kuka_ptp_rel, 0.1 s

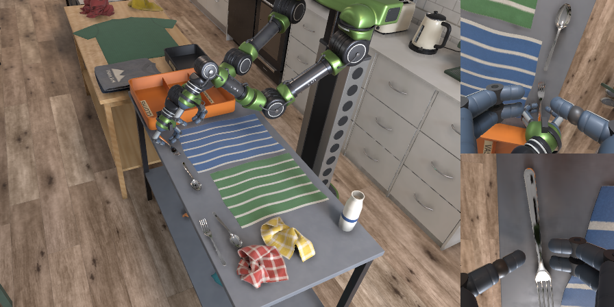R joints -19 57 32 -7 -49 -170, 795 13 12, 0 0 -100, -98 -19 0, 26, tips 0 -22 129, 12 21 131, -12 21 131. L joints -7 49 82 -11 -92 -167, 740 159 204, 0 1 -100, 98 17 0, 29, tips 0 24 129, 12 -23 130, -12 -23 130. Torso joints 550. Base. Camera 1150 1271 1083, -36 -67 -65, -90 43 5

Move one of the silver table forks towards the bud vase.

R: PTP_REL {A1 -0.02, A2 -0.05, A3 -0.28, A4 -0.05, A5 0.32, A6 0.08}
R: GRIP(25.8)
L: GRIP(29.6)
